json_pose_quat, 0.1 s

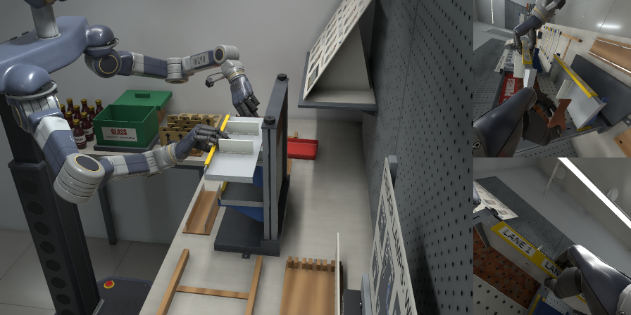R 576 -116 303, 98 2 -20, 20 6 98, 2, tips 16 37 124, 21 54 125, 3 54 125, -12 52 121, -27 59 109. L 617 155 257, 59 1 -81, 0 100 1, 24, tips 15 -27 124, 24 -66 125, 6 -66 125, -10 -40 66, -21 -39 60. Base. Camera 835 -1239 912, -17 85 -50, 98 18 -4
{"right": {"position": [0.576, -0.116, 0.303], "rotation": [0.457, 0.526, 0.569, 0.437], "gripper": 0.002, "thumb": [0.016, 0.037, 0.124], "index": [0.021, 0.054, 0.125], "middle": [0.003, 0.054, 0.125], "ring": [-0.012, 0.052, 0.121], "little": [-0.027, 0.059, 0.109]}, "left": {"position": [0.617, 0.155, 0.257], "rotation": [0.310, 0.002, 0.951, 0.004], "gripper": 0.024, "thumb": [0.015, -0.027, 0.124], "index": [0.024, -0.066, 0.125], "middle": [0.006, -0.066, 0.125], "ring": [-0.010, -0.040, 0.066], "little": [-0.021, -0.039, 0.060]}, "base": [0.000, 0.000, 0.000]}

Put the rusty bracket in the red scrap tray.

{"right": {"position": [0.576, -0.116, 0.304], "rotation": [0.458, 0.525, 0.568, 0.438], "gripper": 0.000, "thumb": [0.020, 0.082, 0.095], "index": [0.019, 0.031, 0.112], "middle": [0.005, 0.041, 0.118], "ring": [-0.011, 0.046, 0.118]}, "left": {"position": [0.619, 0.155, 0.251], "gripper": 0.023, "thumb": [0.015, -0.028, 0.124], "index": [0.023, -0.067, 0.126]}}
